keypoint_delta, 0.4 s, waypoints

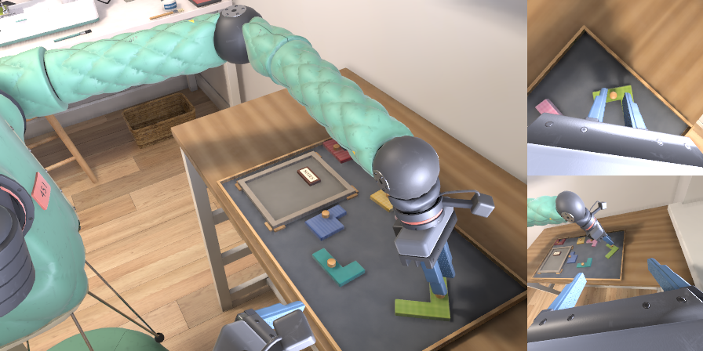R 28 459 277, 62 52 58, 65 6 -75, 110. L 220 632 493, 31 93 -20, -56 0 -83, 28. Camera 1460, -6 63 78, 100 9 0

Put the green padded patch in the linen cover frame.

R500500499 L498500498500499500501499500
